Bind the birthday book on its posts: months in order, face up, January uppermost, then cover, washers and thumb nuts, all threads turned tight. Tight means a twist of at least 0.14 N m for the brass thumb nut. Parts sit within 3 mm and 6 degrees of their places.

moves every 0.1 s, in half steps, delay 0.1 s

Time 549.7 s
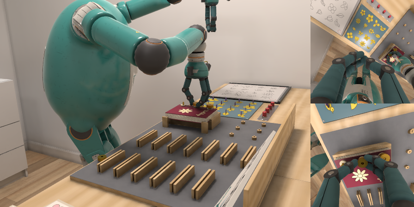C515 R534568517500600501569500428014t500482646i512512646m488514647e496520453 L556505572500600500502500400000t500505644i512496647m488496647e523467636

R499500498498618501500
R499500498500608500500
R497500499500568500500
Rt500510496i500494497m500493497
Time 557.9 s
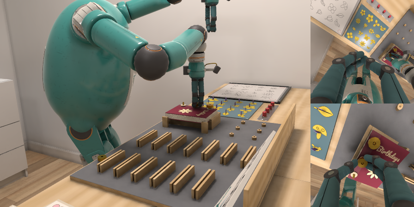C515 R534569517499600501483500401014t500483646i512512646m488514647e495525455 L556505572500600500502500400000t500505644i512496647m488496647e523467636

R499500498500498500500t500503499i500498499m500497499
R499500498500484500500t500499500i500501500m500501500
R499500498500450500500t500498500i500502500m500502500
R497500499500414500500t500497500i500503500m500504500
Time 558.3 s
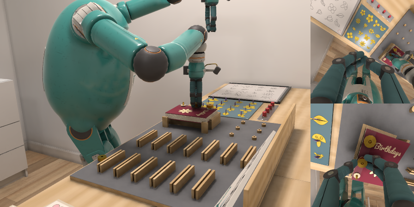C515 R534569517500600501484501401016t500481646i512513646m488515647e495524454 L556505572500600500502500400000t500505644i512496647m488496647e523467636

R497500499500394500500t500497500i500504500m500504500
R499498498500388500500t500497499i500507500m500505500
R499498498500386500500
R501500497500386500500t500500499
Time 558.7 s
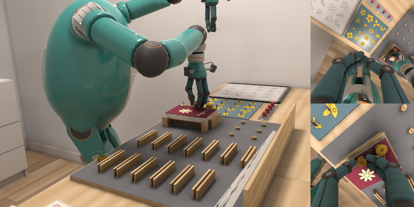C515 R534569517500600500555500416024t500477646i512517646m488519647e496521453 L556505572500600500502500400000t500505644i512496647m488496647e523467636

R502502499501384502500t500501500
R502500499501386502500
R502498499501386502500
R502500499500386500500
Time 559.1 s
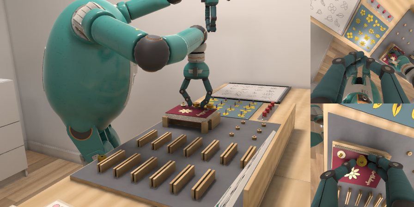C515 R534569516500600500599500487027t500477645i512521646m488521647e496517452 L556505572500600500502500400000t500505644i512496647m488496647e523467636

R502500499500386500500
R500500500501386502500
R500500500501384502500
R502500499500386500500
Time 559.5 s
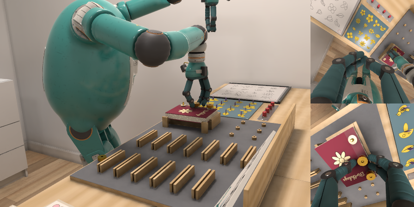C515 R534569516499600500574500568027t500477645i512521646m488521647e497514452 L556505572500600500502500400000t500505644i512496647m488496647e523467636

R501500502500386500500
R501500502501386502500
R501500502501386502500
R503500501501386502500
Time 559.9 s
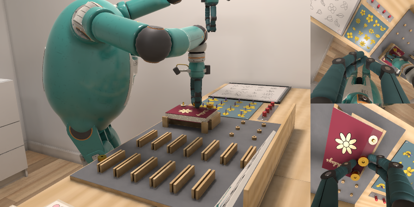C515 R534569516500600500496500600027t500477645i512521646m488521647e498511451 L556505572500600500502500400000t500505644i512496647m488496647e523467636

R500500500501386502500
R500500500502386499500
R499500503502384499500
R499500503500392500500
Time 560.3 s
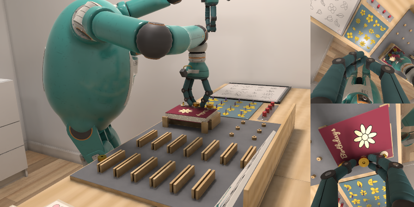C515 R535569517500600500421500562027t500477645i512521646m488521647e498509451 L556505572500600500502500400000t500505644i512496647m488496647e523467636

R498500501500434500500
R500498500500478500500
hold
R500500500
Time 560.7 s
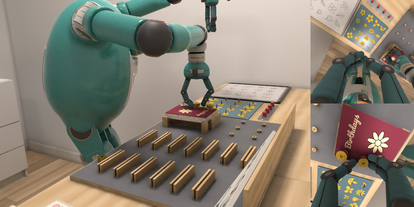C515 R534569517500600500401500515027t500477645i512521646m488521647e499508451 L556505572500600500502500400000t500505644i512496647m488496647e523467636

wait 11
Rt500504500i500496500m500496500
Rm500495500
Rt500505500i500496500m500495500
Rt500504500i500496500m500495500
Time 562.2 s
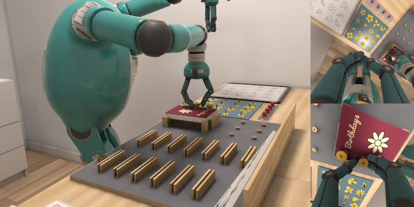C515 R534569517500600500401500515022t500480645i512519646m488519647e499508451 L556505572500600500502500400000t500505644i512496647m488496647e523467636

Rt500504500i500496500m500499500
R500502500t500499500i500496500
Rt500505498i500497499m500495498
Rt500514494i500490496m500487495
R500500500500508500500t500520491i500486494m500483493
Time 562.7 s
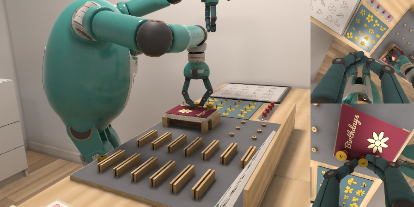C515 R534569517500600500401500515016t500483645i512515647m488517647e499508451 L556505572500600500502500400000t500505644i512496647m488496647e523467636

R500500500500546500500m500484494e500496500
R500500500500586500500
R499498498500602500500
R499500498500606500500
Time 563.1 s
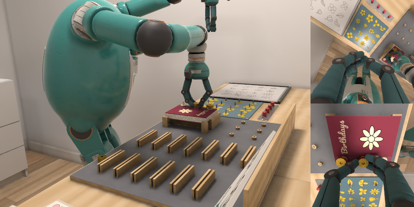C515 R534569517500600500417500556013t500485645i512514646m488515646e499508451 L556505572500600500502500400000t500505644i512496647m488496647e523467636

R502500499500608500500
R502498499499608498500
R502498499497608499500t500519492i500486495m500484494
R502500499499610498500t500521490i500484494m500482493
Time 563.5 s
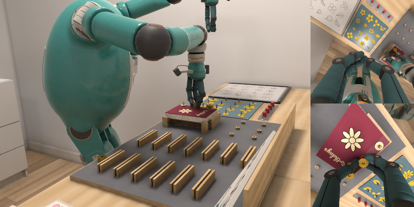C515 R534569517500600500483500599013t500485645i512515646m488515646e498510451 L556505572500600500502500400000t500505644i512496647m488496647e523467636

R501500497499610498500t500523488i500482492m500480492
R503498496499608498500t500524487i500481491m500479491
R503500496500608500500
R504500498500608500500
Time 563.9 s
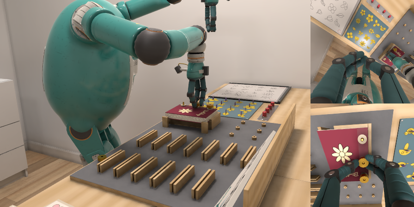C515 R533569517500600500561500579012t500485645i512514646m488515646e497513451 L556505572500600500502500400000t500505644i512496647m488496647e523467636

R504500498497608499500e501506502
R503502496497602499500
R503502496499564498500
R505502496499524498500
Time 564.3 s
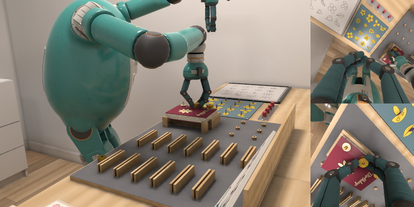C515 R533569517499600501599501517012t500485645i512514645m488515646e497515452 L556505572500600500502500400000t500505644i512496647m488496647e523467636

hold
hold
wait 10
R505500496498526501500
R505500496498550501500
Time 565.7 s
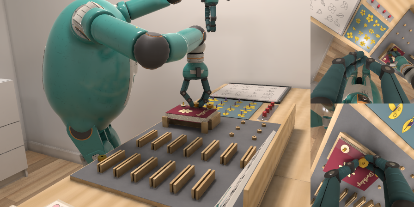C515 R533569517500600501599500513012t500485645i512514645m488515646e497516452 L556505572500600500502500400000t500505644i512496647m488496647e523467636

R503502496499558498500
R502502495499558498500
R502500495500536500500
R503502492498514501500t500525487i500484493
